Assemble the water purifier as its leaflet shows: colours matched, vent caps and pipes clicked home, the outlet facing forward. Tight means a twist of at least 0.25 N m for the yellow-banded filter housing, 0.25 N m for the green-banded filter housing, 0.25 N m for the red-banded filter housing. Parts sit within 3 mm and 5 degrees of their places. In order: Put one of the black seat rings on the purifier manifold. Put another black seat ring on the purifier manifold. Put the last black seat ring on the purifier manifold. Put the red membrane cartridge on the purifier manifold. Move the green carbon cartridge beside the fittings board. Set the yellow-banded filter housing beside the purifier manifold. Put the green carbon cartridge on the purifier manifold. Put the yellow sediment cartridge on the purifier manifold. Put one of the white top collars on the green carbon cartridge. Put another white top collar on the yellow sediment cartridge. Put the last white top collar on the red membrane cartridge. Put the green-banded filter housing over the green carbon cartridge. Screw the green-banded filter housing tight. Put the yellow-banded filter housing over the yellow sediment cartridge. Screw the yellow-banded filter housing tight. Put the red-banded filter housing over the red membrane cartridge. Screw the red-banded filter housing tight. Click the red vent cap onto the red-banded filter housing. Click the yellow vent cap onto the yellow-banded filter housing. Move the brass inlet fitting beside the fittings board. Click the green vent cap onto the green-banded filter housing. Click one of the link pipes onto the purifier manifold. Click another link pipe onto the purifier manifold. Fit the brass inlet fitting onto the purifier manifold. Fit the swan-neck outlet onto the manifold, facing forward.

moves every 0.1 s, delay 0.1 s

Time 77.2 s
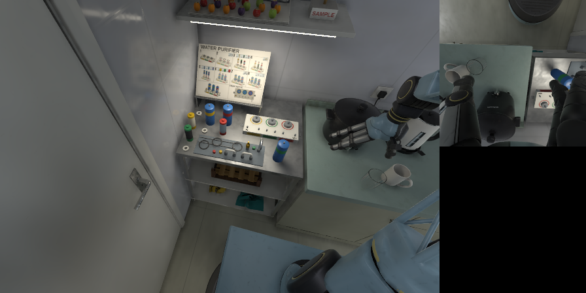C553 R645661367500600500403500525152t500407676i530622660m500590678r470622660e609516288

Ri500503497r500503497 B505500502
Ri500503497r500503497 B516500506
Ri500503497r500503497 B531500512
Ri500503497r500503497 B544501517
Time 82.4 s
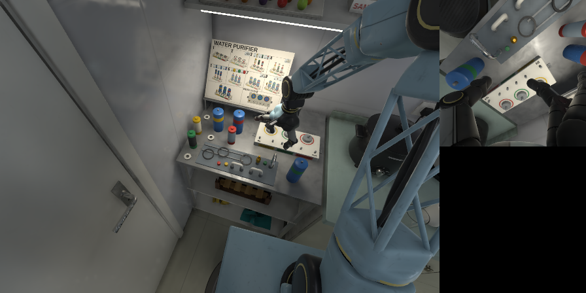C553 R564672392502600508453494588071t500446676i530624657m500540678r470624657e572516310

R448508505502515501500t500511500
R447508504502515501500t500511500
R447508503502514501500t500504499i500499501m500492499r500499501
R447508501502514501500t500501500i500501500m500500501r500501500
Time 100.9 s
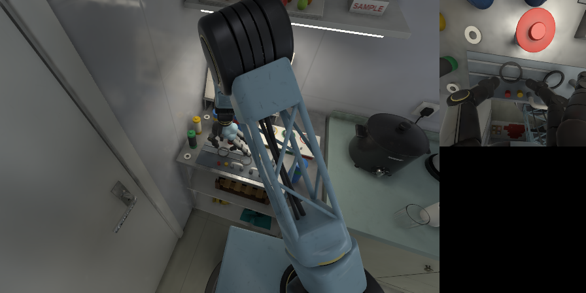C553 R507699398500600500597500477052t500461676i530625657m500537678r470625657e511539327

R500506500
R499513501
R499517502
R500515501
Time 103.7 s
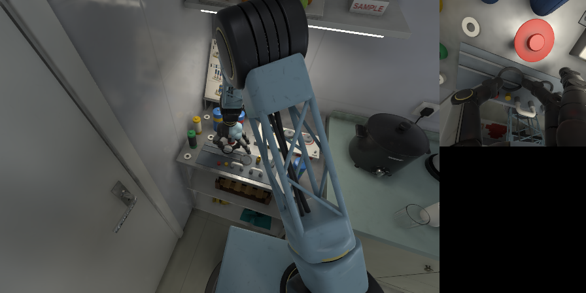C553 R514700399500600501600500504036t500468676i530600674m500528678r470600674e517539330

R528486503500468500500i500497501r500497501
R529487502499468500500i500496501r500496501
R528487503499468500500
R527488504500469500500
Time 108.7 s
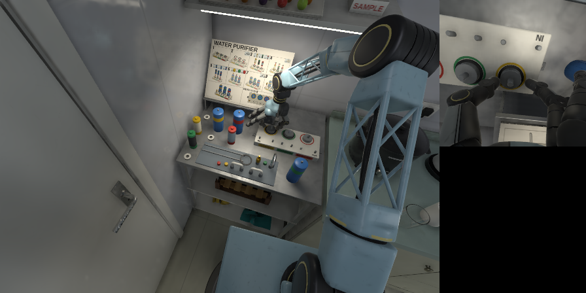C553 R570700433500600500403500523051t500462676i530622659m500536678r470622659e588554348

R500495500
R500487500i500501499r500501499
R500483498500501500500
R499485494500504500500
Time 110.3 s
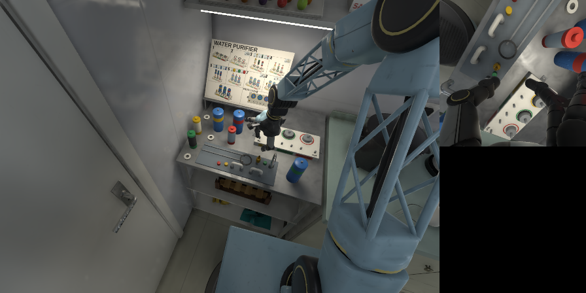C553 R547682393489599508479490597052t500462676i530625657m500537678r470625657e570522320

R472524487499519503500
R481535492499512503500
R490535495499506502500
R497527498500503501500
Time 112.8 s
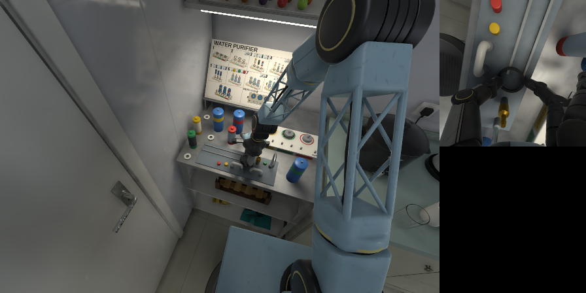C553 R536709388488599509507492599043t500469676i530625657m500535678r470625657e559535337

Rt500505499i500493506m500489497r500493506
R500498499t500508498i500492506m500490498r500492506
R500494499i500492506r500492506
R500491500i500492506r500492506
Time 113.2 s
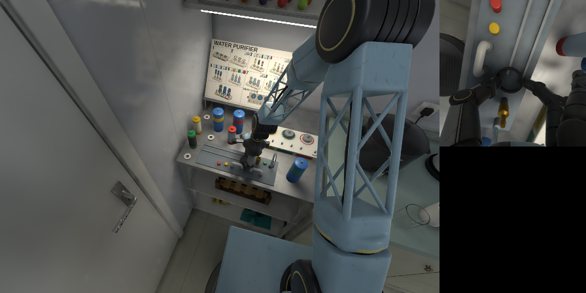C553 R536708388488599509507492599041t500466675i530617663m500531677r470617663e559535336

R500494500i500492505r500492505
R500498500i500492505r500492505
Ri500492505r500492505
Ri500492505r500492505
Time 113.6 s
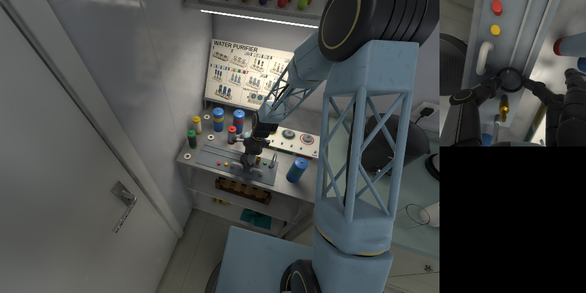C553 R536706388488599509507492599041t500466675i530607670m500531677r470607670e559533335

R501496500
R501487500
R502476501
R505464502499500500500
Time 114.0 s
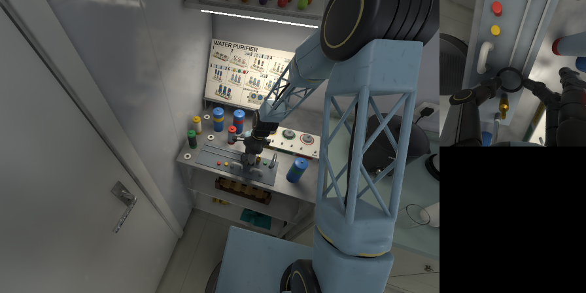C553 R536704388488599509507492599041t500466675i530600675m500531677r470600675e560531333

R510456504
R519456508498500499500
R530463512496500499500
R540477516495500499500
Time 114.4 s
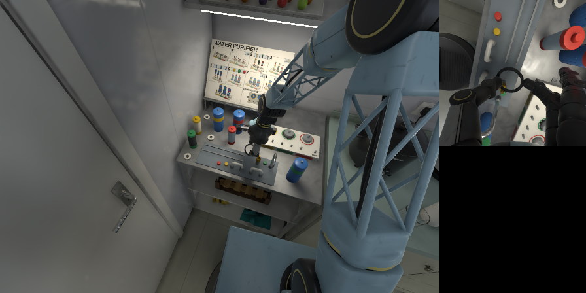C553 R541686390488599508507493600041t500467675i530599675m500531677r470599675e562522321

R547491518495500498500
R548501519495500498500
R548507519495500498500
R549510519495500498500
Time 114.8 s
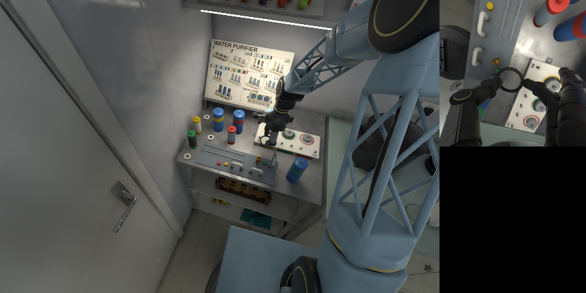C553 R559680398490600501506500600041t500467675i530599675m500531677r470599675e570523322

R549510518496500498500
R548509518496500498500
R548509518496500497500
R549510519496499497500
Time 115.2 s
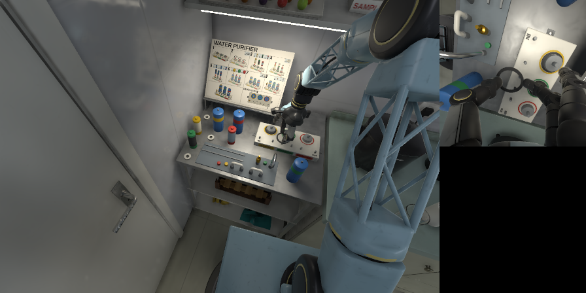C553 R581684406493600494506507600041t500467675i530599675m500531677r470599675e578531331

R548509519496499498500
R548509519496500498500
R546509518496500498500
R541508516496500498500
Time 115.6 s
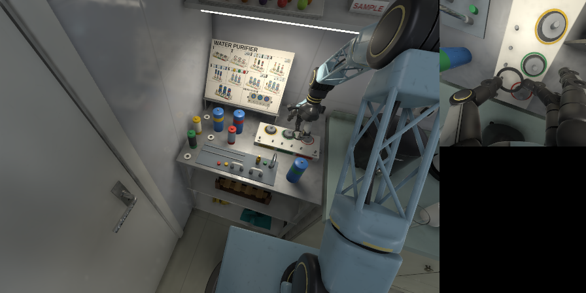C553 R602688414496599487506513599041t500467675i530599675m500531677r470599675e586542340

R533507512497500498500
R521508508
R510508504
R504504501500500499500
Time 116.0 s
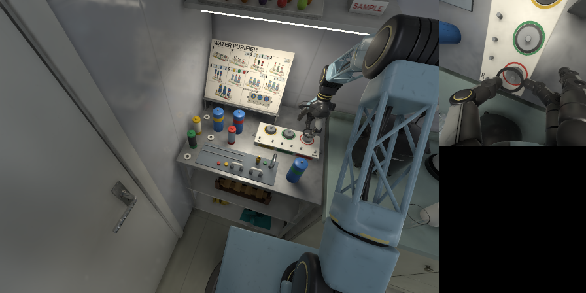C553 R616692419497598482506518598041t500467675i530599675m500531677r470599675e592552345

hold
R499500500
hold
R500501500
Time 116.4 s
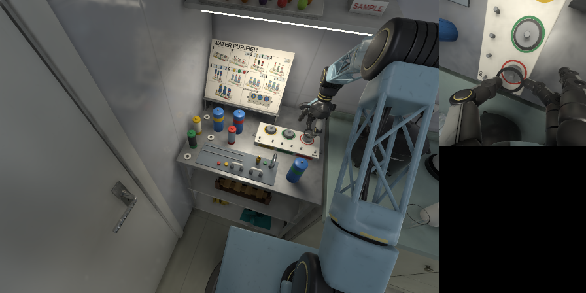C553 R618693420498598482506518598041t500467675i530599675m500531677r470599675e593552346

R500505500500500499500
R500508501
R500510501
R500509500501500500500
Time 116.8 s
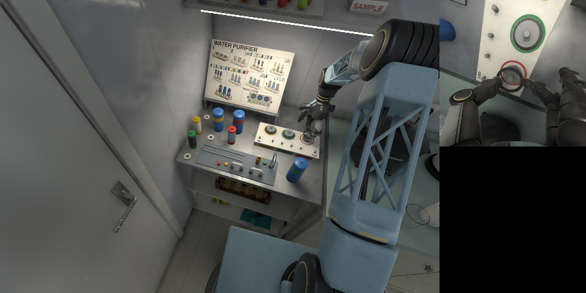C553 R617695420499598482506518598041t500467675i530599675m500531677r470599675e592554347

R500510499
R500510499
R500509500
R500507500
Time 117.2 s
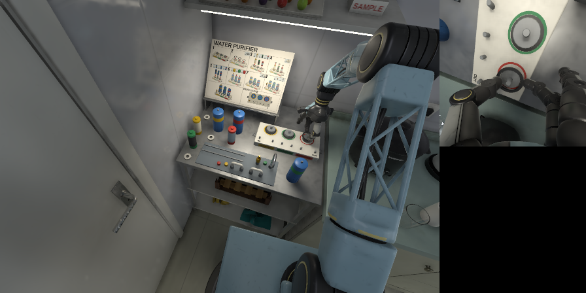C553 R617700420499598482506518598041t500467675i530599675m500531677r470599675e593556348

hold
Rm500489498
hold
hold
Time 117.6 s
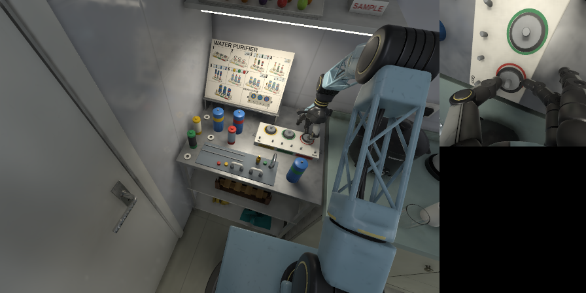C553 R617701420499598482506518598041t500466675i530599675m500531677r470599675e593557349

Rt500505499m500493498
Rt500501500m500498500
Rt500499500m500501500
hold
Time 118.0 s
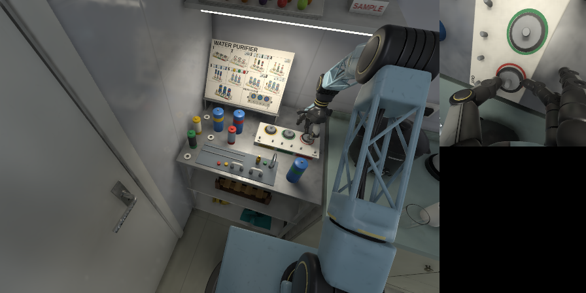C553 R617701420499598482506518598042t500466676i530599675m500531678r470599675e593557349

Rt500499500m500501500
Rt500498500m500501500
Rt500495500m500504500
Rt500494500
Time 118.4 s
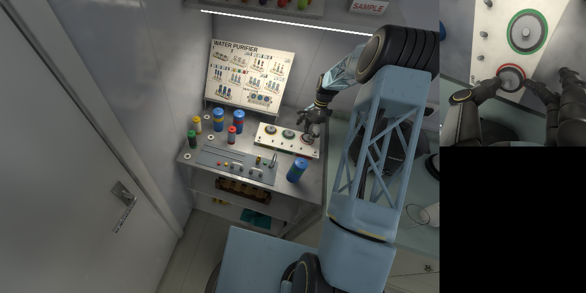C553 R617701420499598483506518598044t500465676i530599675m500532678r470599675e593557349

hold
Rt500498500i500510494m500502500r500510494
R500497500i500515491r500515491
R500490500i500515490r500515490
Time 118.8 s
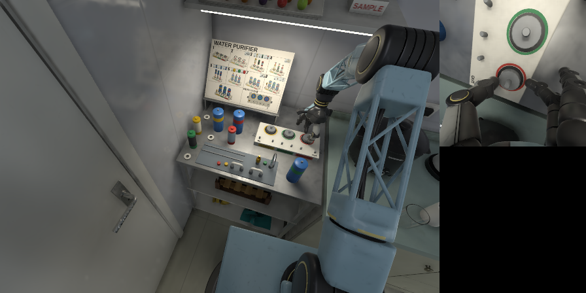C553 R617701420499598483506517598053t500460676i530601674m500536678r470601674e593557349

R499484499i500512491m500501500r500512491
R495484498500502500500
R488488496500505499500i500507494r500507494
R477491493501509498500
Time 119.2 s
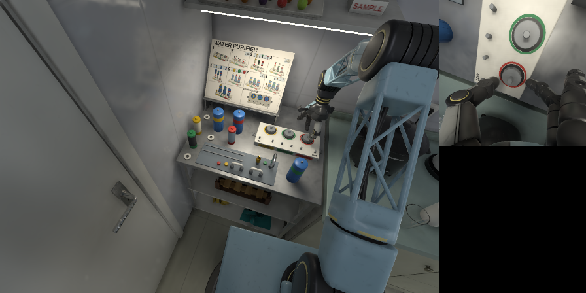C553 R616696420499599483508517598054t500460676i530614666m500537678r470614666e592553347

R465493490501513497500i500506495r500506495
R457493488502517497500
R452492487502519497500
R451491486502519497500r500506495
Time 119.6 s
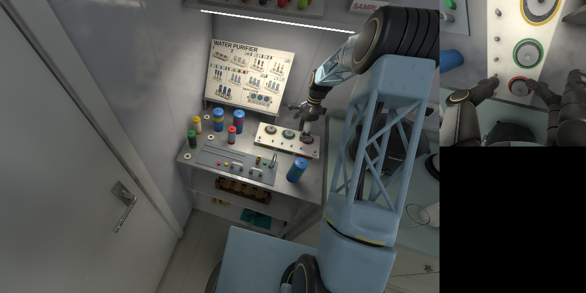C553 R603693416500599485527514595054t500460676i530615665m500537678r470615665e582545344

R451492487502519498500i500505496
R451492489502519498500
R450491492502520498500i500505496r500505496
R449491496502520498500i500505496r500505496
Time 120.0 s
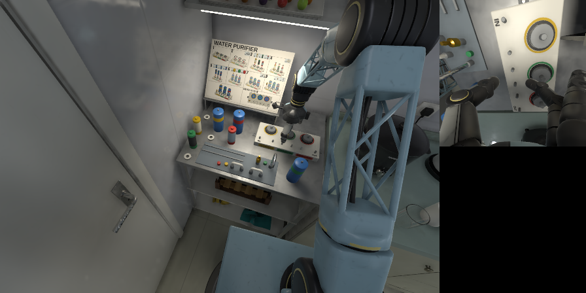C553 R581689410499599489554510583054t500460676i530619662m500537678r470618663e567537338

R449492499502520498500i500505496r500505496
R450492503502520498500r500504496
R450492506503519498500
R450492510503519499500r500503497
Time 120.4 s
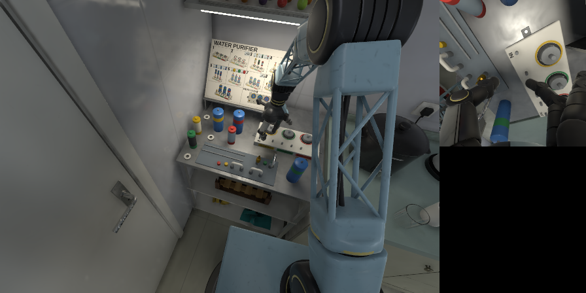C553 R559685409500600493578505563054t500460676i530623658m500537678r470622659e551533334

R451492512502519499500r500505496
R451492514502519499500
R452493514503519499500r500503497
R455495513503518500500
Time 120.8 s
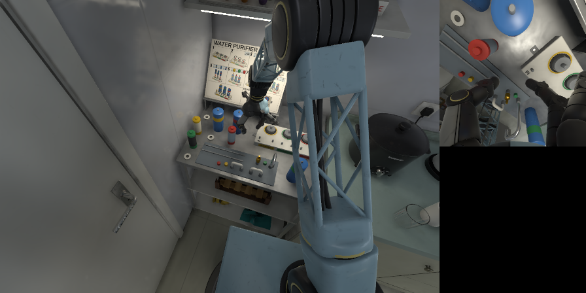C553 R537682414500600496593501537054t500460676i530625657m500537678r470624657e536534332

R461498512502516500500
R471502509502511500500
R481504506502507500500
R493503502
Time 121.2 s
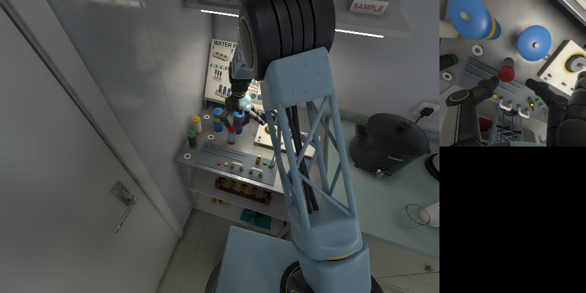C553 R520681419500600500599500514054t500460676i530625657m500537678r470625657e525537331

hold
hold
hold
R500508498
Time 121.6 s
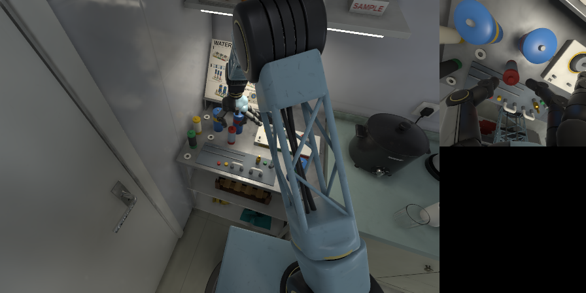C553 R518682420500600500599500511054t500460676i530625657m500537678r470625656e523537332

R500516496499500500500
R501521497
R501521499
R500517499
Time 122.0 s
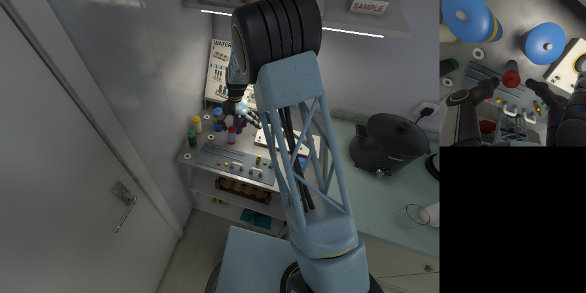C553 R518687419500600500599500511054t500460676i530625657m500537678r470625656e523540334

R499511500
R500505499
hold
hold
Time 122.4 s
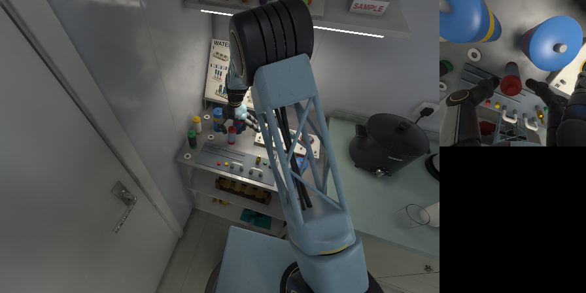C553 R518693419500600499599500511054t500460676i530625657m500537678r470625656e522543336

R500500500
Rt500501500m500498500
Rt500505500m500495500
Rt500508500m500492500
Rt500511500m500490500
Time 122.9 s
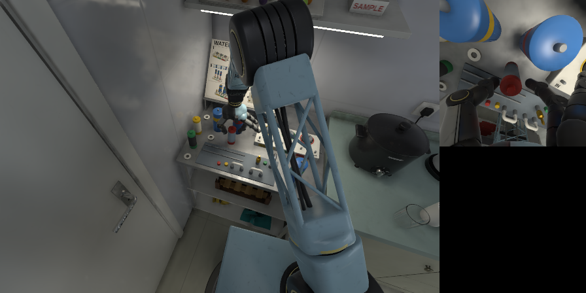C553 R518693419500600500599500511051t500461676i530625657m500536678r470625656e522543336

Rt500502500i500499501m500496499r500499501
Rt500508498i500496504m500487496r500494505
Rt500514496i500493506m500477492r500493506
Rt500519494i500492507m500473490r500493506
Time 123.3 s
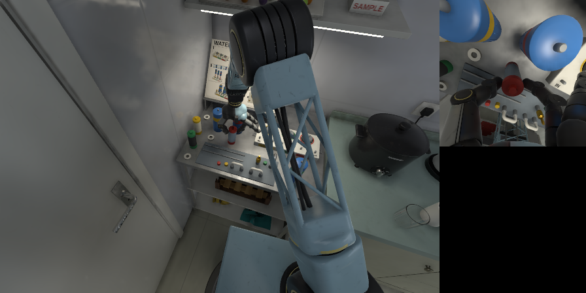C553 R518693419500600500599500511038t500467676i530624658m500528677r470624658e522543336

R500499500i500491507r500492506
R500495500t500520494i500493505m500474491r500492506
R500491500t500519494i500494504r500492506
R501492500i500495504r500492505
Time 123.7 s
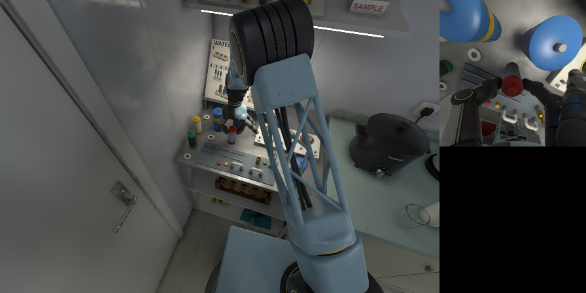C553 R518692419500600500599500511034t500469675i530612667m500527677r470614665e522542336

Ri500494504m500472490r500492505
R500500500r500492505
Rr500492505
R500497499
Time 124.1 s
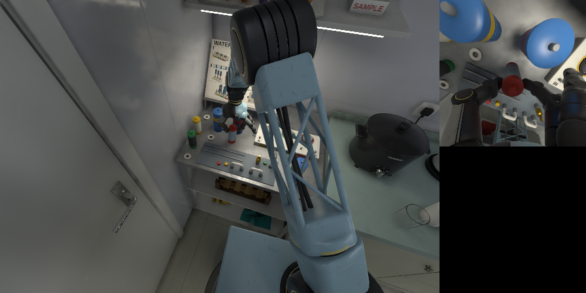C553 R518690419500600500599500511034t500470675i530606671m500527677r470605672e523542335

R503489499
R507479498
R519472494
R533471489
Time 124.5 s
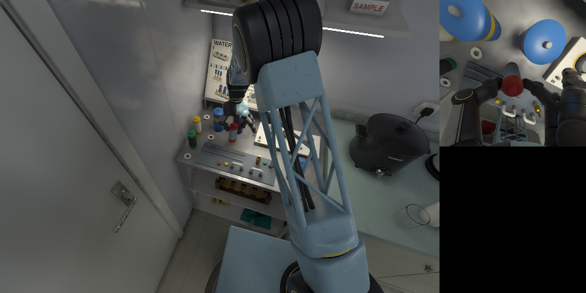C553 R520686418500600500599500511034t500469675i530605672m500527677r470599675e524539333

R544477486
R549486484
R550493484
R551496484
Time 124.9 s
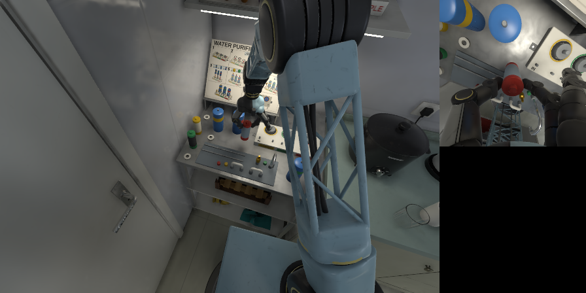C553 R537676413500600500599500511034t500470675i530605672m500527677r470599675e533530327

R553497487
R553497491500500499500
R553497494
R553498497
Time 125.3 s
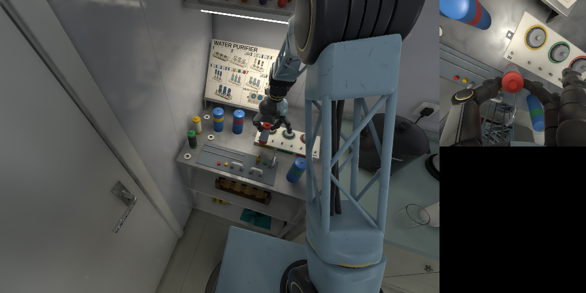C553 R560675407500600500599500511033t500470675i530605672m500526677r470599675e544526325

R554498502
R554498506
R553497510500500499500
R552498512
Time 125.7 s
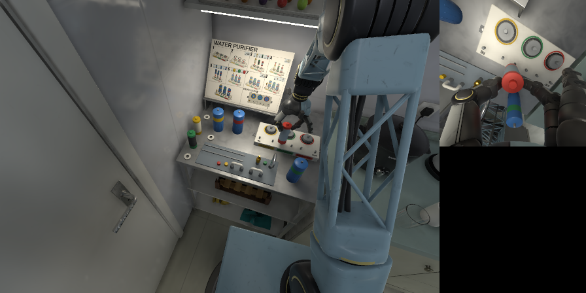C553 R583674408501600500599499511033t500470675i530605672m500526677r470599675e555527327

R552497514
R551498514501500499500
R544498512
R534499509
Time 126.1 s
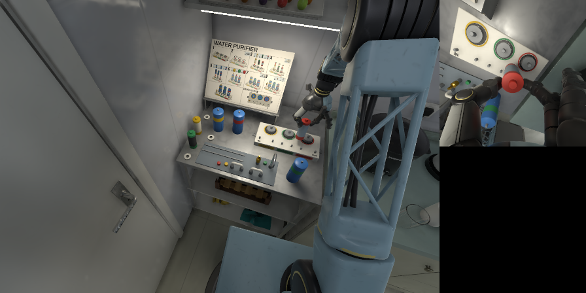C553 R606673414502600500599498511033t500470675i530605672m500526677r470599675e566531333

R521502506
R511505503
R504504501
hold
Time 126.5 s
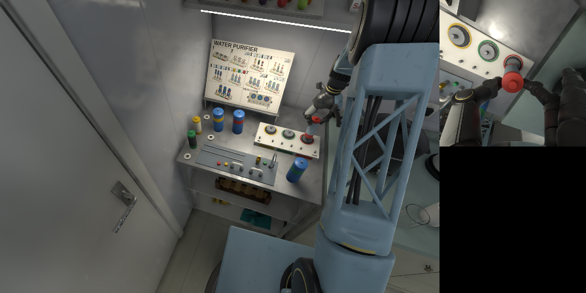C553 R617674417502600500599498511033t500470675i530605672m500526677r470599675e571535336

hold
hold
hold
R500497499502500500500
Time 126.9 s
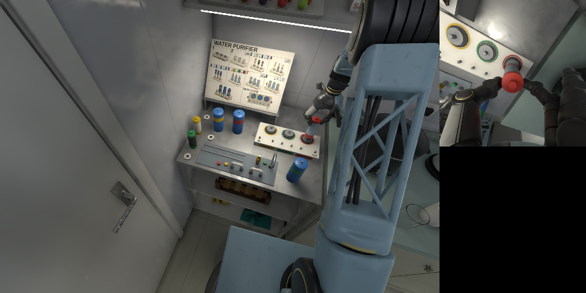C553 R617674417502600501599498511033t500470675i530605672m500526677r470599675e571535336

R500496497504500500500
R501496496506500500500
R501498496507500500500
R502498496506500500500
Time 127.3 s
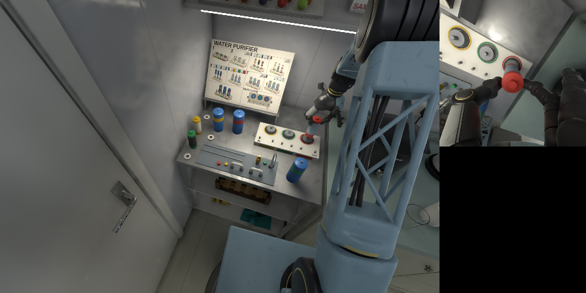C553 R617673416502600507599497511033t500470675i530605672m500526677r470599675e572532333

R502498496505500500500
hold
hold
hold
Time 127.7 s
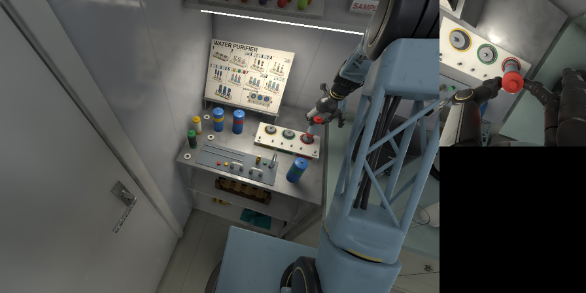C553 R618673415502599513599496511033t500470675i530605672m500526677r470599675e574529329

R500500500
R500501500
R500505500t500519494r500500499
R500509501501500500500
R500510501
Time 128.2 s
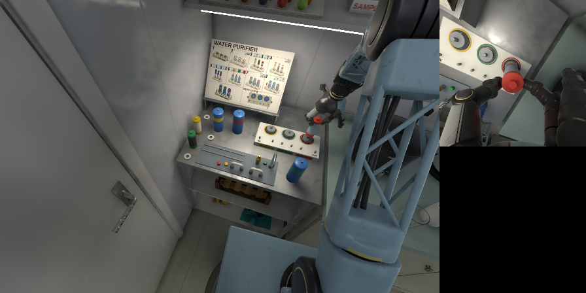C553 R618674415502599513599496511033t500470675i530605672m500526677r470598675e574530330

R500510500r500496501
R500510499
R500509499
R500505500
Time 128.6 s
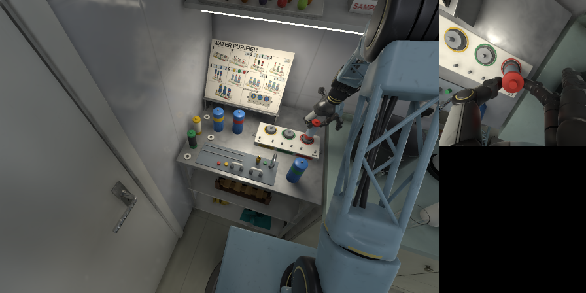C553 R618678416502599514599496511033t500470675i530605672m500526677r470595676e575532332

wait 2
Rt500514496m500479493
Rt500505499m500493498
Rt500499500m500500501
Rm500501500
Rt500499500
Rt500499500m500500499
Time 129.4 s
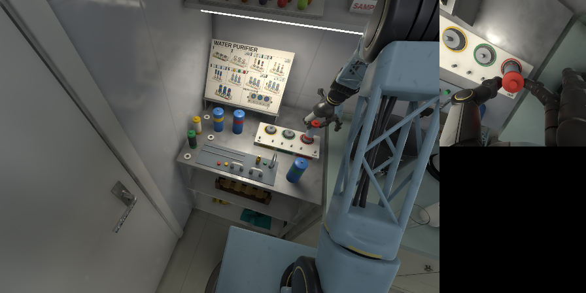C553 R618680416502599514599496511037t500468675i530605672m500529678r470594676e575532332

Rt500497500i500501499m500503500r500502499
Rt500492500i500507495m500508500r500511495
Rt500490500i500512492m500510500r500520489
Rt500494500i500513491m500507500
Rt500498500i500512491m500503500r500515490
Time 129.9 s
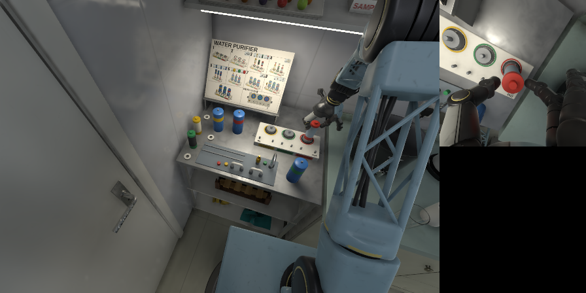C553 R618680416502599514599496511052t500461676i530613667m500536678r470608669e575532332

Rr500512491
R500498500i500505495r500510492
R500491500i500504496
R500483500i500504496
